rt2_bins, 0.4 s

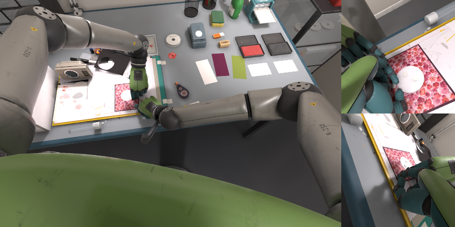R 370 174 2, 16 8 -98, 46 88 15, 0, tips 32 78 94, 28 110 122, 6 40 64, -10 38 59, -22 37 55. L 455 272 -2, -8 24 -97, 93 36 2, 5, tips 18 -32 106, 18 -61 108, 6 -44 74, -10 -40 66, -21 -39 60. Camera 107 14 681, 39 9 -92, 23 -97 0

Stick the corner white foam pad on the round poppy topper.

0 128 128 128 128 128 128 255 128 128 128 128 128 128 128 128 128 128 128 128 128 128 128 128 128 128 128 128 128 241 128 128 128 128 128 128 128 128 128 128 128 128 128 128 128
